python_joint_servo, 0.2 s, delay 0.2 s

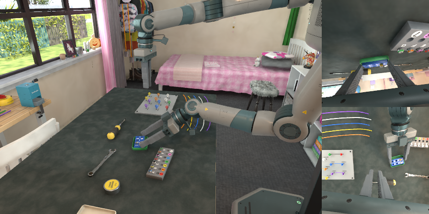R joints 79 2 -90 52 82 -83 55, 731 20 231, 0 0 -100, 7 100 0, 14. L joints 9 -8 -13 80 -44 -45 47, 705 153 31, 79 25 -55, -31 95 0, 79. Torso joints 840. Camera 385 883 552, 28 -86 -42, -95 -30 -1
right.servo_j([1.386, 0.031, -1.571, 0.915, 1.427, -1.452, 0.964])
right.gripper.move(0.014)
left.servo_j([0.162, -0.144, -0.220, 1.399, -0.760, -0.793, 0.825])
left.gripper.move(0.079)
torso.move(0.840)

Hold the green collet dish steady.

right.servo_j([1.386, 0.031, -1.571, 0.913, 1.427, -1.452, 0.963])
left.servo_j([0.161, -0.144, -0.220, 1.397, -0.761, -0.792, 0.826])
left.gripper.move(0.094)
